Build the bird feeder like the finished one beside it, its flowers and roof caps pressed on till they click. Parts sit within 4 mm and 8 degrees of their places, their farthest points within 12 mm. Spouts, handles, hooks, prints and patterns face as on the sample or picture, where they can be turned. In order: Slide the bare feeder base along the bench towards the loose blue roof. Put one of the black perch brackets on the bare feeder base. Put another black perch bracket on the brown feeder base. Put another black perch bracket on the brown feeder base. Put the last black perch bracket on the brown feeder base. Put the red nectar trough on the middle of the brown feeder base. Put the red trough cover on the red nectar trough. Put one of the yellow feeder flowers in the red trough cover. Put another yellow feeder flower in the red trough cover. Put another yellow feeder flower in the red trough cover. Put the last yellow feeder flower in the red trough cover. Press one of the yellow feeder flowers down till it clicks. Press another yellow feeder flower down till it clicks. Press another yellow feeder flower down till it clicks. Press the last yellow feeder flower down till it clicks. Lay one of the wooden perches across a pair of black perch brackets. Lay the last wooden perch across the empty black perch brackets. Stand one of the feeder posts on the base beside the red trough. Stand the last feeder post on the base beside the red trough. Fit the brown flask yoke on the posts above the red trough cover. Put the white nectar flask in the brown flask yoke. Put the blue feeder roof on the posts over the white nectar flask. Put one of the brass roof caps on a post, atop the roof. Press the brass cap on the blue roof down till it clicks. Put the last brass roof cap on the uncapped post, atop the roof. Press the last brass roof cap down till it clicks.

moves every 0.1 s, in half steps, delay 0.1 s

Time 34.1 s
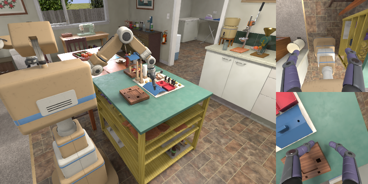C532 R532661522517599502509500400041t500471646i500528646e477554504 L303630517500600500581500559126t500575646i500426647e297556460

R547478481501462494500
R549478482501462494500
R548478483503462495500
R549478482503462493500
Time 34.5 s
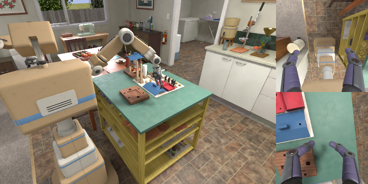C532 R542657519520598507536500407041t500471646i500528646e479555502 L303630517500600500581500559126t500575646i500426647e297556460

R542480483503466493500
R534482485503472495500
R528486489502478496500
R518490491503486499500
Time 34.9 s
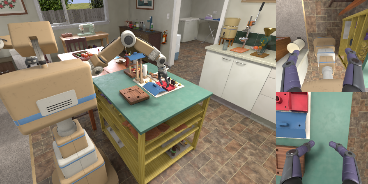C532 R551653516521597514557500418041t500471646i500528646e483558497 L303630517500600500581500559126t500575646i500426647e297556460

hold
R502496496
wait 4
R499498497
hold
hold
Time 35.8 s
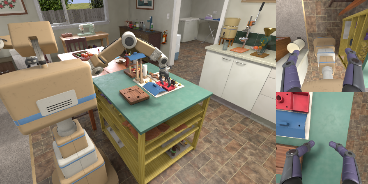C532 R553653515520597516560500420041t500471646i500528646e484560496 L303630517500600500581500559126t500575646i500426647e297556460

B498500500
R501498498 B491501501
B481501502
B470501504
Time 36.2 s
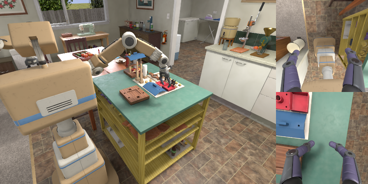C532 R554653514521597516560500420041t500471646i500528646e485560495 L304630516500600499580500559126t500575646i500426647e297556459

B460502505
R500498496 B451503505
B443503506
B438503507
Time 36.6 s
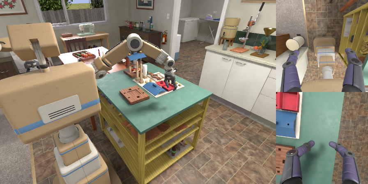C532 R563653501520597516561500421041t500471646i500528646e493560482 L313629499500600500580500560126t500575646i500426647e306555444

B434503507
B432504507
B429504508
B432504507
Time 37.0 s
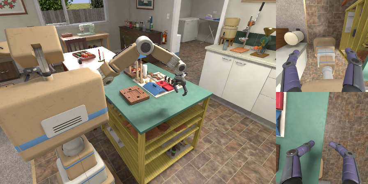C532 R577653482520597517563500423041t500471646i500528646e507560462 L328630475500600500578500562126t500575646i500426647e321556420

B433503507
B439503507
B443503507
B451503505
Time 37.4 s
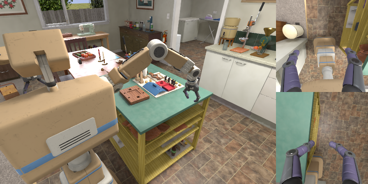C532 R591653464519597517565500424041t500471646i500528646e522560442 L342629451500600500577500564126t500575646i500426647e337556396

B459502504
B468502503
B478501503
B489500502
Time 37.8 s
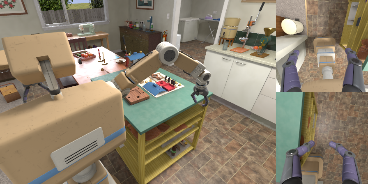C532 R600653452519597517566501425041t500471646i500528646e532560429 L351629437500600500576500565126t500575646i500426647e347556381

B495500503
B492499510
B484498520
B475496530
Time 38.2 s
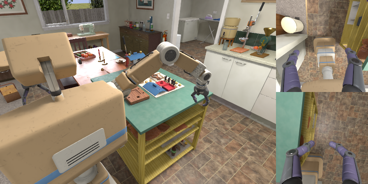C532 R600653455519597518567500426041t500471646i500528646e534560428 L351630433500600500575500566126t500575646i500426647e350556377

B466495539
B459493548
B453491556
B447490563
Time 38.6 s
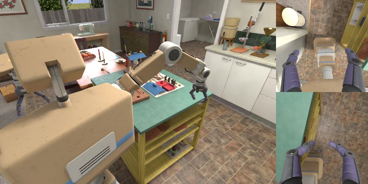C532 R600653465517597520576500435041t500471646i500528646e537560430 L356629414500600500566500575126t500575646i500426647e359556360

B442489568
B438488573
B433487579
B432487581
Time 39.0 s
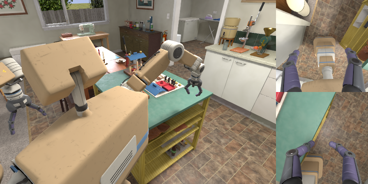C532 R597653483512597523588500452041t500471646i500528646e542560437 L368629383500600500549500587126t500575646i500426647e382556332

B429486584
B430486582
B428485585
B431485583
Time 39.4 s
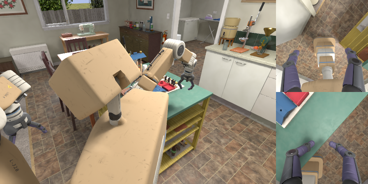C532 R587653504506597525597500474041t500471646i500528646e545560445 L389630351500600500527500596126t500575646i500426647e415556306

B434487578
B438488573
B442489568
B446490564
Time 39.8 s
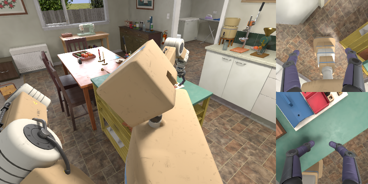C532 R575653521500597526600500497041t500471646i500528646e547560454 L416629327500600500505500600126t500575646i500426647e452556288

B452491558
B459492549
B466494539
B474496530
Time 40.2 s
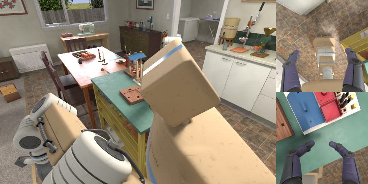C532 R564653531496597526599500513041t500471646i500528646e546560461 L438629315500600500488500599126t500575646i500426647e482556281

B482498521
B491499511
B495499505
B493497504
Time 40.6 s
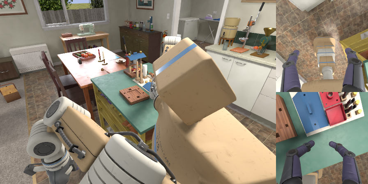C532 R560653533495597525598500518041t500471646i500528646e546560463 L446629311500600500483500599126t500575646i500426647e493556279

B485495508
B475492513
B467490517
B459487522
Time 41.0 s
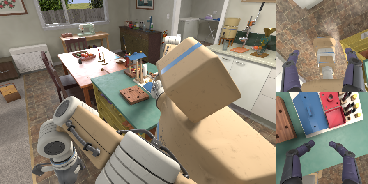C532 R560653537494597525598500521041t500471646i500528646e549560466 L453630312500600500480500598126t500575646i500426647e501556281

B453484526
B447482529
B442480531
B439479532
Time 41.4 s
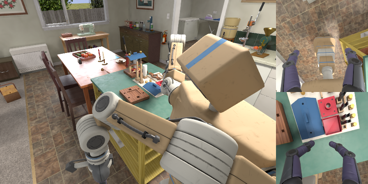C532 R564653549492597525596500529041t500471646i500528646e557560476 L475630315500600500473500596126t500575646i500426647e523556288

R502496498 B437478534
B435478535
B435478535
B435478535
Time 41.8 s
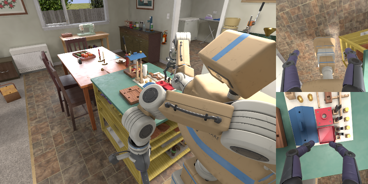C532 R567653564490597524592500538041t500471646i500528646e568560490 L502630323500600500463500593126t500575646i500426647e552556300

B437478534
B440479532
B445481530
B449483528
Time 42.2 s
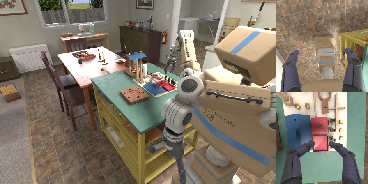C532 R569653579488597523588500547041t500471646i500528646e577560506 L528629333500600500454500589126t500575646i500426647e580556315

B456486524
B463488520
B471490516
B479493511
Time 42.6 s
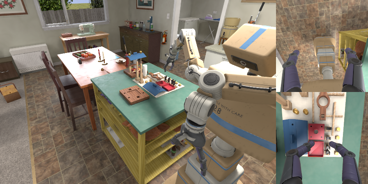C532 R570653589486597522585500553041t500471646i500528646e582560517 L545629340500600500448500586126t500575646i500426647e599556327

B488496506
hold
hold
hold
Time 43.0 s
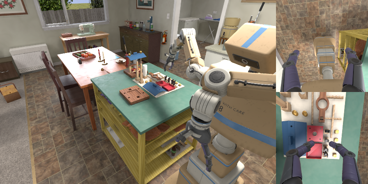C532 R570653591486597522584501554041t500471646i500528646e584560521 L549629342500600500447500585126t500575646i500426647e605556331

hold
hold
R505516519
R505536536
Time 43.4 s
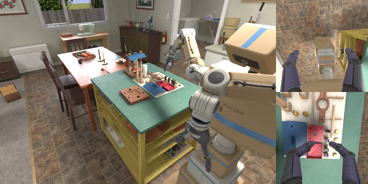C532 R569653592486597522584500554041t500471646i500528646e584560521 L549630342500600500447500585126t500575646i500426647e605556331

R504556549
R504562549
R504552534e510570530
R502538516e510546517
